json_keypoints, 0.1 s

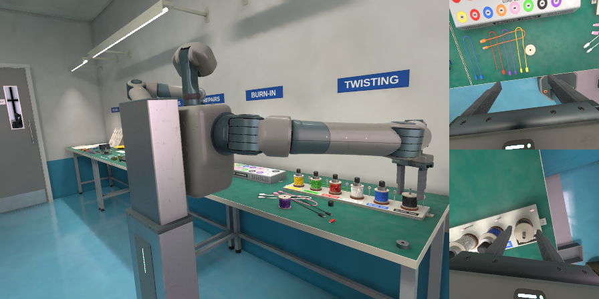R 706 -511 73, 0 0 -100, -41 -91 0, 66. L 431 447 283, 0 0 -100, 0 -100 0, 128. Base. Camera -482 -752 456, 66 73 -16, 73 -68 -6
{"right": {"points": [705.4, -511.0, 193.2, 723.3, -471.7, 73.2, 687.9, -550.4, 73.2]}, "left": {"points": [430.8, 447.1, 403.0, 430.6, 373.0, 283.1, 430.5, 521.0, 283.0]}, "base": [0.0, 0.0, 0.000]}

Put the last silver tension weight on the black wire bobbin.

{"right": {"points": [681.0, -514.7, 248.6, 700.0, -476.1, 128.5, 661.8, -553.5, 128.6]}, "left": {"points": [430.5, 447.4, 403.0, 430.4, 373.3, 283.1, 430.2, 521.3, 282.9]}}
